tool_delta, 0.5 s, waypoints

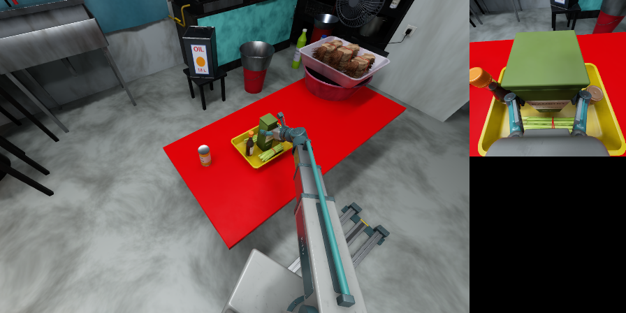R 181 766 745, -49 50 71, 82 0 57, 67. Base. Camera 925, 0 81 59, 100 0 0

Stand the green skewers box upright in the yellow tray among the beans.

R494500503500500500529 B500500500
